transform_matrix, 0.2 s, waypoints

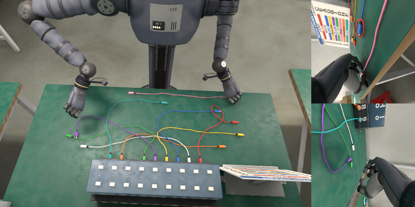R 370 -432 910, 16 -68 -71, 97 24 0, 9, tips 18 30 106, 18 64 108, 7 44 74, -10 40 66, -21 39 60. L 210 422 801, 2 70 -72, -100 2 0, 6, tips 17 -32 107, 18 -63 108, 6 -43 74, -10 -41 65, -22 -39 59. Base. Camera 791 -37 1760, -49 1 -87, -2 100 2
right matrix: -0.171 0.972 0.162 0.370 0.694 0.235 -0.681 -0.432 -0.700 -0.004 -0.715 0.910; gripper: 0.009; thumb: 0.018 0.030 0.106; index: 0.018 0.064 0.108; middle: 0.007 0.044 0.074; ring: -0.010 0.040 0.066; little: -0.021 0.039 0.060
left matrix: -0.013 -1.000 0.015 0.210 -0.717 0.020 0.696 0.422 -0.697 -0.002 -0.717 0.801; gripper: 0.006; thumb: 0.017 -0.032 0.107; index: 0.018 -0.063 0.108; middle: 0.006 -0.043 0.074; ring: -0.010 -0.041 0.065; little: -0.022 -0.039 0.059
base: 0.000 0.000 0.000

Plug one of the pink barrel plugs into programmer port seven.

right matrix: -0.171 0.972 0.162 0.370 0.693 0.235 -0.681 -0.431 -0.700 -0.004 -0.714 0.911; gripper: 0.010; thumb: 0.018 0.030 0.107; middle: 0.007 0.044 0.073
left matrix: -0.019 -1.000 0.011 0.208 -0.718 0.021 0.696 0.422 -0.696 0.005 -0.718 0.793; gripper: 0.002; thumb: 0.017 -0.034 0.107; index: 0.019 -0.058 0.108; little: -0.021 -0.039 0.059
base: 0.000 0.000 0.001
